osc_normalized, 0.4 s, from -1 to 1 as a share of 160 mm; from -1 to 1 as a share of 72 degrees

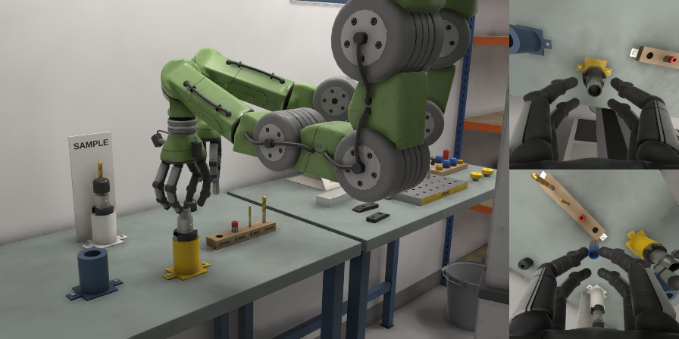R 569 -103 1039, 0 0 -100, -43 90 0, 14, tips 18 -15 147, 18 15 147, -18 13 146, -18 -13 146. L 529 52 1022, 1 -1 -100, -20 -98 1, 47, tips 19 31 147, 18 -32 147, -18 -31 146, -18 30 146. Base. Camera -98 909 1362, 46 -85 -25, -88 -47 1

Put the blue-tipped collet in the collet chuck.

[-0.060, 0.385, 0.102, 0.000, 0.000, 0.000, 0.84, 0.000, 0.000, 0.000, 0.000, 0.000, 0.000, 0.000, 0.000, 0.000, 0.000, 0.000, 0.000, -0.029, 0.443, 0.162, 0.002, 0.003, 0.121, 0.09, -0.006, 0.002, 0.000, 0.000, 0.000, 0.000, 0.000, 0.000, 0.000, 0.000, 0.000, 0.000, 0.000, 0.000, 0.000]
